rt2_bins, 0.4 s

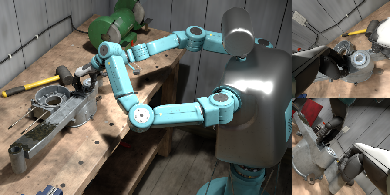R 679 254 113, 44 38 -81, 61 53 58, 0, tips 21 44 80, 17 51 125, 6 43 74. L 646 362 131, 0 0 -100, -89 -46 0, 20, tips 15 -29 125, 24 -65 125, 6 -64 125. Camera -212 1425 1142, 38 -69 -61, -87 -50 3

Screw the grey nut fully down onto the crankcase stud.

0 128 128 128 128 128 128 255 128 128 128 128 128 128 128 128 128 128 128 128 128 128 128 229 128 123 128 128 132 128 128 131 129
